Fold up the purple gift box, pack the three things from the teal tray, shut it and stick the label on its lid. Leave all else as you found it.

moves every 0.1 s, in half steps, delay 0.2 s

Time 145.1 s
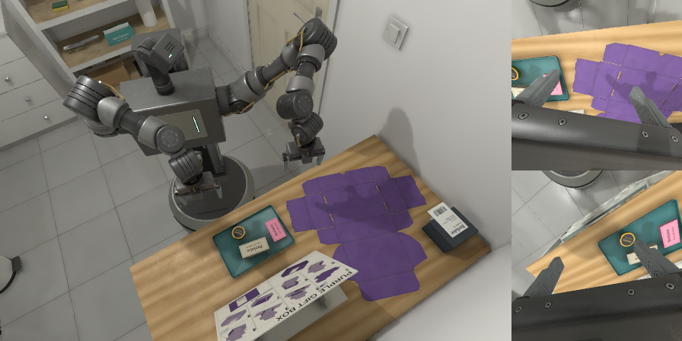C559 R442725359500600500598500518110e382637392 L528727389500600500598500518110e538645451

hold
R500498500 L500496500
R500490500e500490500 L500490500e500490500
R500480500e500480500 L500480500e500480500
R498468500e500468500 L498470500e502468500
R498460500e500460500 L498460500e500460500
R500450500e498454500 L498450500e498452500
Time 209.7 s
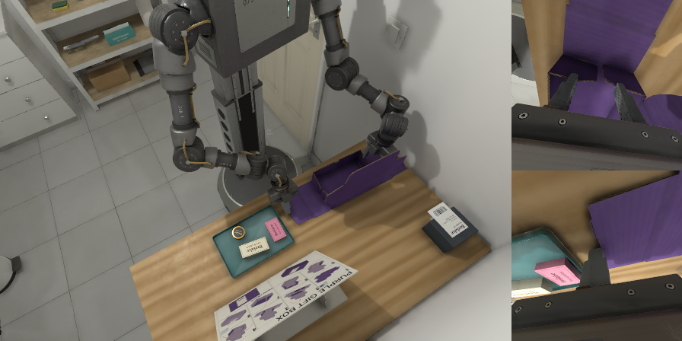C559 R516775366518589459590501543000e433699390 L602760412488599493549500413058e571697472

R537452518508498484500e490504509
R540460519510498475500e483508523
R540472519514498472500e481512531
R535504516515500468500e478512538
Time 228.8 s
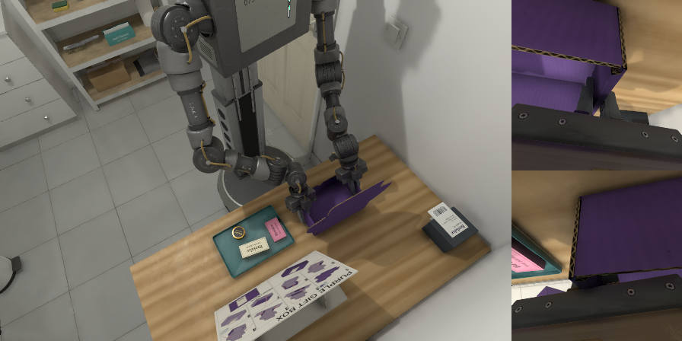C559 R532775357519587455586507550014e450698387 L584768383529586458588493546011e560703480

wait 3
L504508499503498495507
L502516500
L502520500
L500522498501498498510
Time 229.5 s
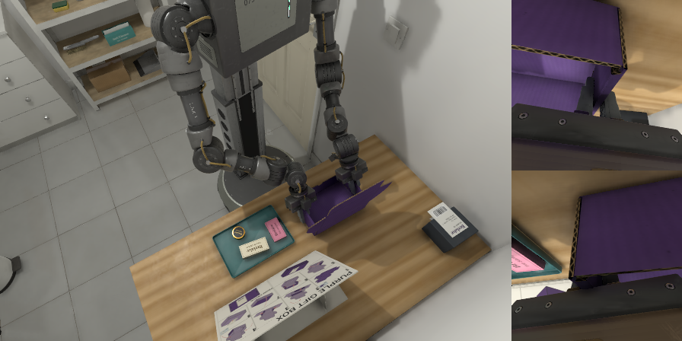C559 R532775357519587455586507550014e450698387 L584768383529586459588492547011e560703480

L500528498501498498494
L501522496500500498490
L502520500500500500500
L498522500
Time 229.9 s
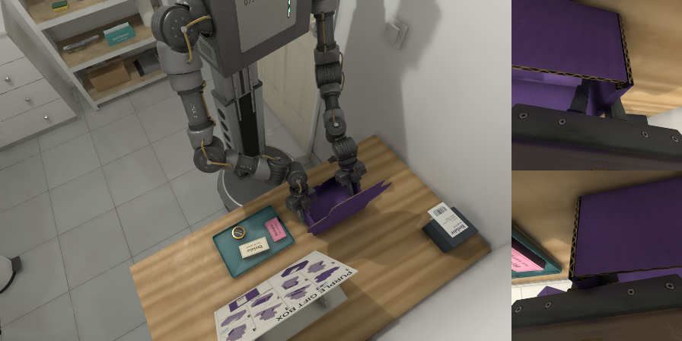C559 R532775357518587455587507549013e451698387 L584772383530586459588491547022e559702478

L500524500
L500524498
L500526500
L500530498
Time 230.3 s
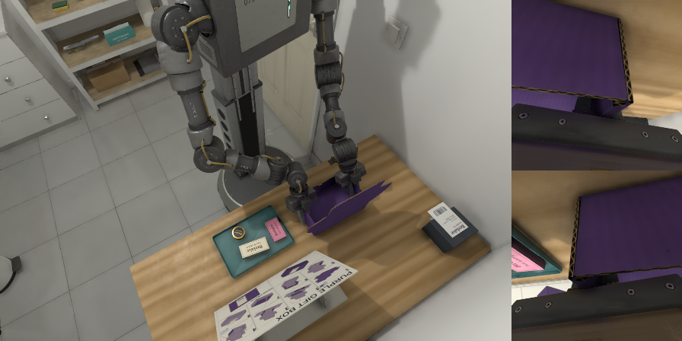C559 R532775357518587455587507549013e451698387 L585774383530586459588492547014e559702477

L500532498
L500534498
hold
hold
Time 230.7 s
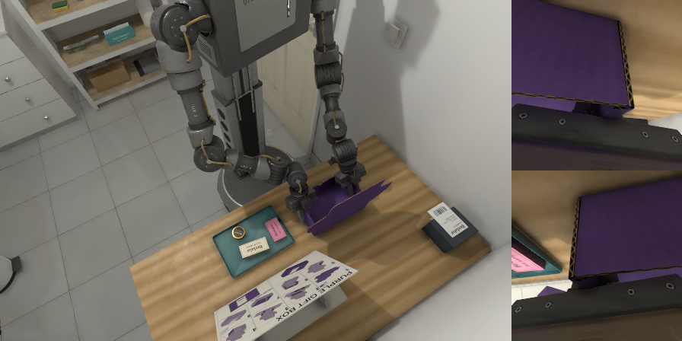C559 R532775357518587455587507549013e451698387 L585775383529587459588492547014e559702476

hold
R498508499 L501516498
R498502499496500501510 L501504498497500497509
L501500498
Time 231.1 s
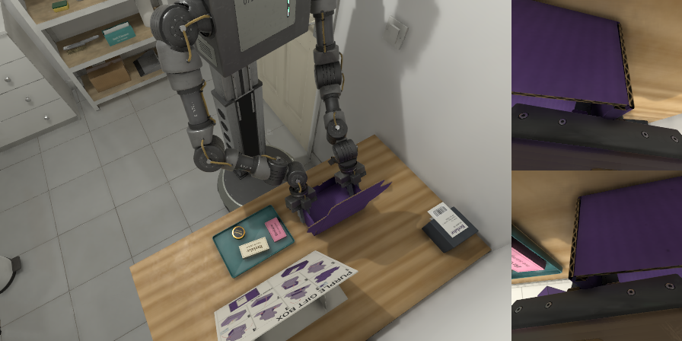C559 R532775357518587455587507549013e451698387 L585775383529587460588492547014e559701476

hold
R500502498496498499500
R500496500496498499513 L500498500497500497513
R500458500 L500458500
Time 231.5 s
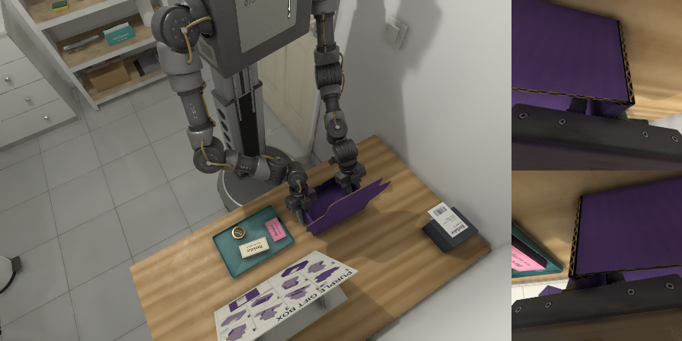C559 R532775357518587454587508549023e450698386 L585775382529587460588492547023e559702477

R498414500500500500500 L500416500
R494382508504498499500 L500398500
R477384518510498498514 L499412504
R444412532514502497500 L504428509
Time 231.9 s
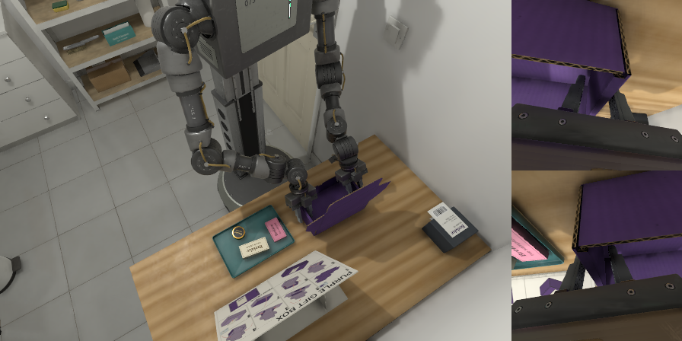C559 R532767356518587454587508549036e448697385 L585767382530586459588491547036e560703480

R411448542516508498513 L514440517500500502493
R388478549514512499500 L528462530499500504500
R383494551513512501508 L540484546498500507489
R376508534509514502500 L548500554496500507500
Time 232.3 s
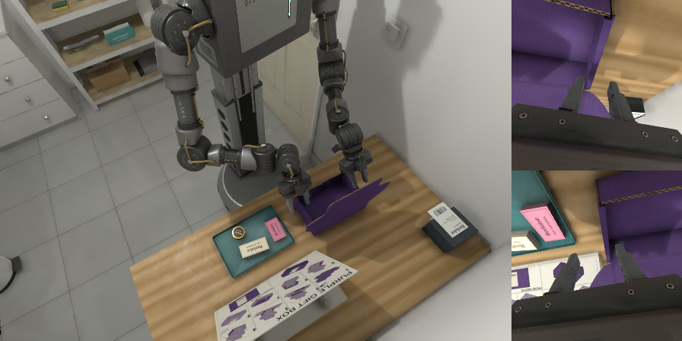C559 R523750362519590461587503549063e435701392 L586752384530586459588492547036e563703483

R379518510507516502500 L548502554496500507495
R383528476505518503500 L547504552496500507500
R390536452505518503500 L545502549
R395538439502518501500e477506584 L531502534499500502500
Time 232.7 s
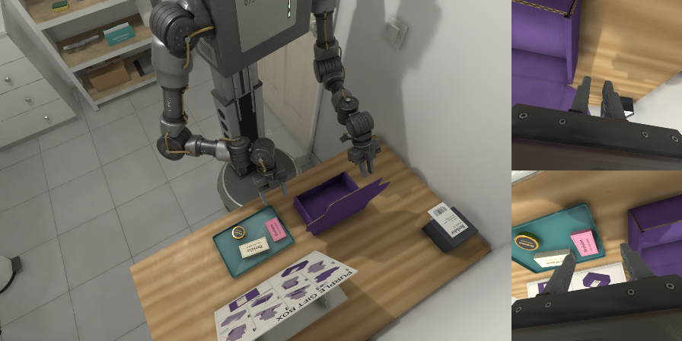C559 R501750368516592465591500541071e416701405 L594750393526586457588497547020e560705492

R396538436500518500500
R394538435500518500500 L503502503
R399536440502518500500
R431524461
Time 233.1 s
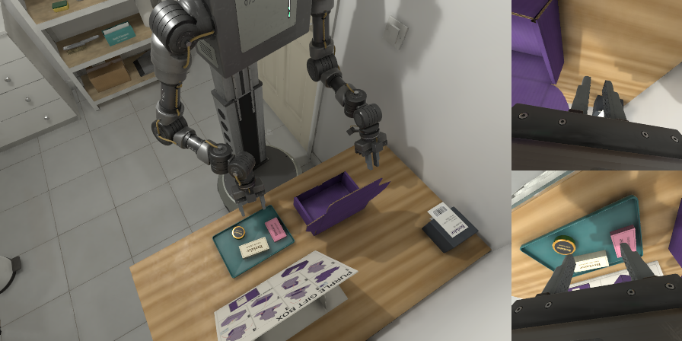C559 R480757358511593466595500530071e411703421 L600751400524586456588500547020e556707496

hold
R495500497
hold
hold
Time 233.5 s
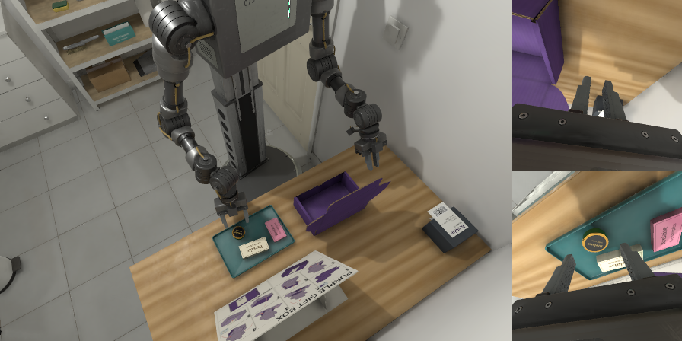C559 R466762350509594466597499523071e413704428 L600751400524586456588499547020e556707496

hold
hold
R498500500 L498500500
hold
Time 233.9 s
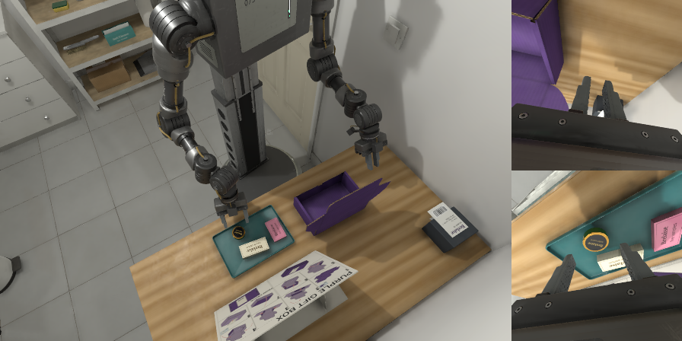C559 R466762350508594466597500523071e413704428 L600751400524586456588499547020e556707496

hold
hold
R504536489500502500496
R507570476
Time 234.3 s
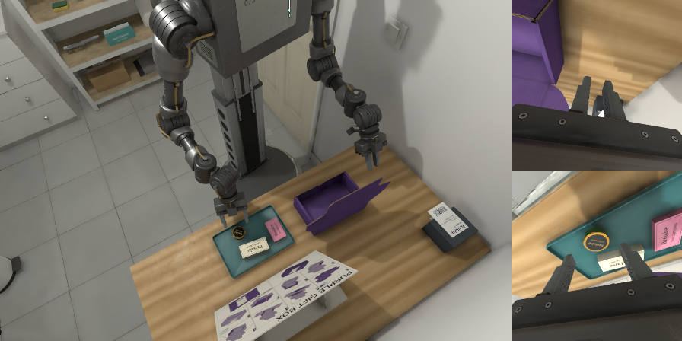C559 R466761350508594466597500523071e413704428 L600751400524586456588499547020e556707496

R506580472500500500496
R505560476
R504532489500500500496
R501512496
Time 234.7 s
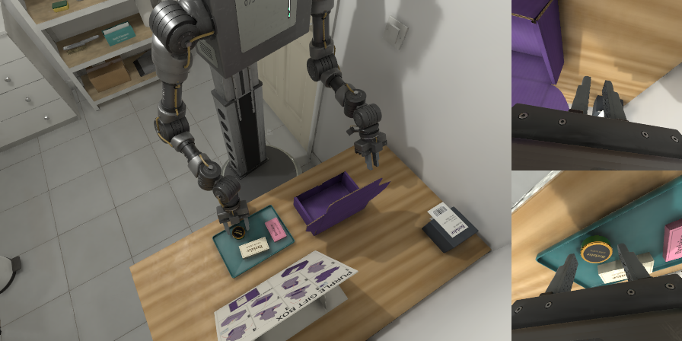C559 R467773346508594466597500522063e412703422 L600751400524587456588499547020e556707496

R500500500498500500496 L500498502
hold
R500500500500500500496
hold
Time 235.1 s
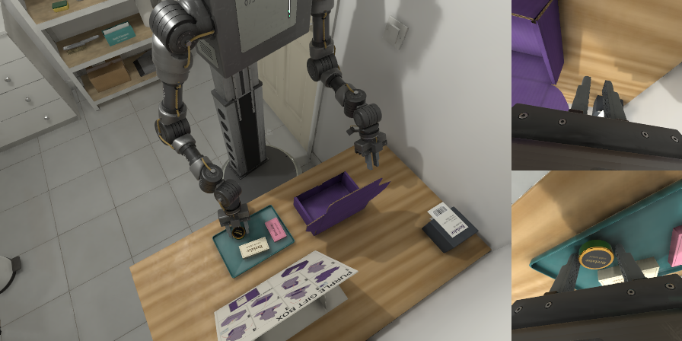C559 R467776345508593465598500522055e413703420 L600751400524586456588500547020e556707496

R500500500500500500496
hold
hold
R500496500
